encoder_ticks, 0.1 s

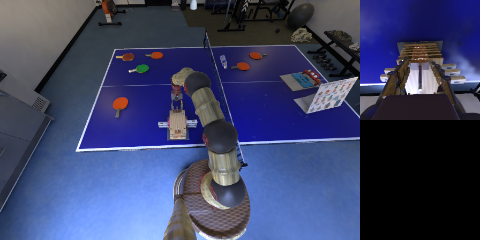R joints -14 47 26 60 5 63 12, 654 184 152, -29 1 -96, -1 -100 -1, 60. Torso joints 324. Base. Head -3 60. Camera 48 191 1038, 49 -3 -87, -5 -100 0
1885,2583,2342,2732,2110,2767,2179,60,324,0,0,2048,2016,2734

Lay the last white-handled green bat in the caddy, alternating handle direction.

1885,2582,2343,2733,2110,2765,2179,64,324,0,0,2048,2015,2734
